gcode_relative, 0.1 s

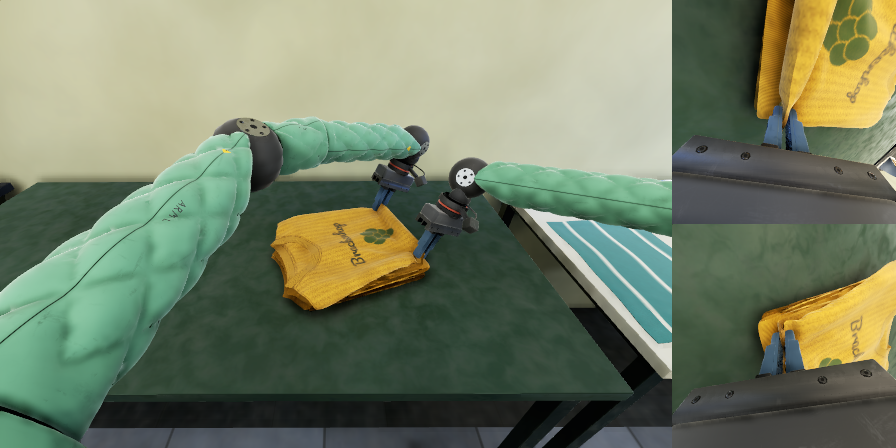R 715 -211 66, -16 41 -90, -34 83 44, 6. L 919 -128 68, -17 40 -90, -34 83 44, 7. Base. Head 0 35. Camera 153 -5 564, 81 0 -59, 0 -100 0

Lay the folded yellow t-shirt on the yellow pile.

T1 G91 G1 X0.1 Y0.1 Z-0.3 A0.0 B0.0 C0.0 S30.5
T2 G91 G1 X-0.2 Y-0.1 Z-0.4 A0.0 B0.0 C0.0 S31.9
